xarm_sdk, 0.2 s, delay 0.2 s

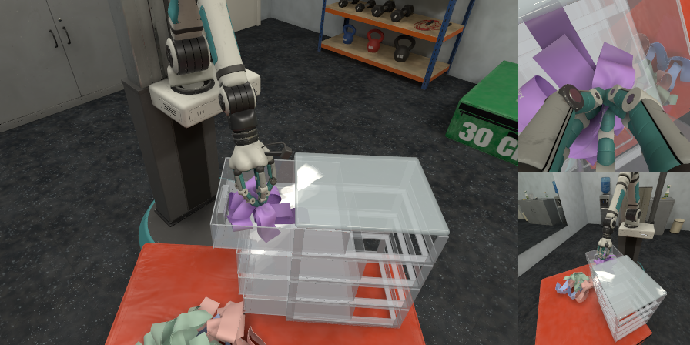R 536 -149 841, 40 -11 -91, -53 -84 -13, 8, tips 0 -9 146, 7 -1 146, 9 9 147, -6 14 145, -9 -3 147. Camera 989 -579 1464, -55 52 -65, 69 73 0
arm.set_servo_cartesian([536.0, -149.2, 841.3, -172.0, -23.1, -35.4])
arm.set_gripper_position(45)
arm.move_thumb(0.0, -8.9, 146.5)
arm.move_index(7.3, -1.5, 146.1)
arm.move_middle(8.9, 8.8, 146.8)
arm.move_ring(-6.2, 13.9, 145.2)
arm.move_little(-8.7, -2.7, 146.5)

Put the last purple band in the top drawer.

arm.set_servo_cartesian([535.9, -148.9, 837.8, -172.1, -23.0, -35.1])
arm.set_gripper_position(114)
arm.move_thumb(0.0, 16.4, 127.7)
arm.move_index(-25.1, 8.0, 117.5)
arm.move_middle(-12.7, -17.5, 118.9)
arm.move_ring(10.5, -14.2, 120.9)
arm.move_little(23.8, 6.9, 117.9)
